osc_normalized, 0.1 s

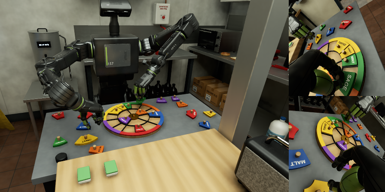R 538 -212 70, -3 5 -100, -48 87 6, 28, tips 15 25 124, 24 68 126, 7 68 126, -10 40 66, -21 39 60. L 353 63 75, 1 -4 -100, -32 95 -4, 3, tips 15 -36 124, 23 -54 126, 6 -55 126, -10 -42 56, -22 -42 51. Base. Camera 1225 -246 522, -84 32 -43, 34 94 3

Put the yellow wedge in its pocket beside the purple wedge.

[0.010, -0.042, -0.006, -0.012, 0.001, -0.040, 0.42, 0.000, 0.000, 0.000, 0.000, 0.000, 0.000, 0.000, 0.000, 0.000, 0.000, 0.000, 0.000, 0.000, 0.000, 0.000, 0.008, -0.036, 0.001, 0.002, 0.001, 0.055, 1.00, 0.000, 0.000, 0.000, 0.000, 0.000, 0.000, 0.000, 0.000, 0.000, 0.000, 0.000, 0.000, 0.000, 0.000, 0.000, 0.000, 0.000, 0.000]
